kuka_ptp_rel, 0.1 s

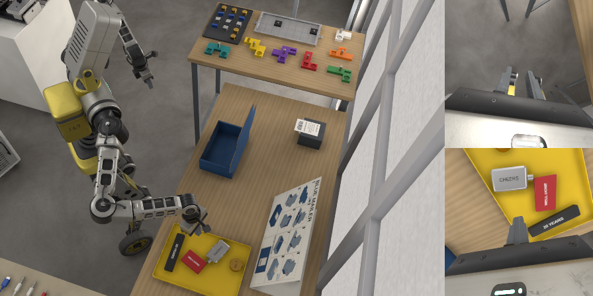R joints 101 123 -112 106 -107 73 -130, 188 -608 107, 8 -15 -99, -90 -44 0, 0. L joints 110 43 -110 137 -94 76 -87, 322 133 203, 18 0 -98, 1 -100 0, 30. Torso joints 451. Base. Camera -71 -1172 1579, 30 48 -82, 87 -50 3

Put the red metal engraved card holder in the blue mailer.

R: PTP_REL {A1 -0.06, A2 0.14, A3 0.00, A4 0.24, A5 -0.14, A6 -0.04, A7 0.19}
R: GRIP(40.0)
